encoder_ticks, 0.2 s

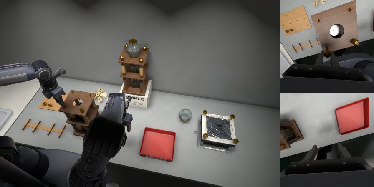R joints 15 3 14 124 -26 55 26, 328 -259 1051, 0 0 -100, -21 -98 0, 70. L joints -34 15 -2 105 -17 72 17, 362 80 1140, 0 0 -100, -37 -93 0, 21. Torso joints 586. Base. Camera -116 -468 1887, 63 15 -77, 21 -98 -2
2217,2083,2205,3461,1756,2675,2348,70,1659,2216,2026,3244,1852,2866,2246,21,586,0,0,2048

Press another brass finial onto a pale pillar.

2217,2083,2205,3461,1756,2675,2348,70,1668,2233,2021,3277,1845,2816,2250,0,586,0,0,2048
